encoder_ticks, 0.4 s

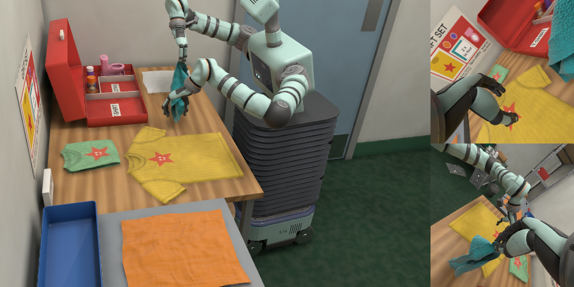R joints 117 44 -56 84 136 -92 19, 523 38 1065, 0 -1 -100, 17 99 -1, 0, tips 13 37 103, 18 47 105, 4 45 104. L joints 83 72 -44 110 99 -93 69, 592 206 934, -1 0 -100, -96 26 0, 48, tips 13 -9 104, 18 -70 106, 4 -70 106. Torso joints 120. Base. Camera 985 1469 1671, -34 -77 -55, -93 36 7
3378,2544,1408,3007,3598,1002,2269,0,13,37,103,18,47,105,4,45,104,2995,2864,1549,3296,3174,993,2834,48,13,-9,104,18,-70,106,4,-70,106,120,0,0,2048

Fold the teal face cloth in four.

3357,2522,1399,3034,3547,1045,2281,0,14,45,100,17,39,103,4,43,103,2989,2878,1556,3298,3183,997,2823,48,13,-10,104,18,-70,106,4,-71,106,120,0,0,2048
